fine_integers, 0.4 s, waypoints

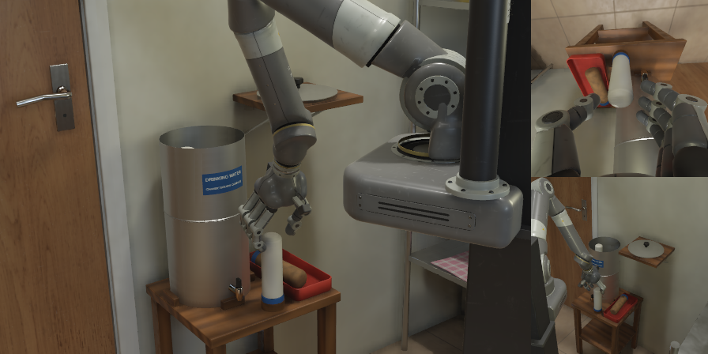R 485 -151 697, 31 -18 -94, 50 87 0, 66, tips 0 -46 176, 30 43 178, 0 43 178, -30 43 178. Base. Camera -350 1169 1356, 51 -80 -32, -84 -53 -3
48474,-15135,69710,7245,26937,-1324,6551,0,-4551,17609,3034,4307,17809,0,4330,17830,-3034,4334,17811,0,0,0

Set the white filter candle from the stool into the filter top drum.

49220,-15549,67084,7233,26917,-1308,6602,0,-4588,17614,3034,4336,17814,0,4358,17835,-3034,4361,17816,-12,0,-5
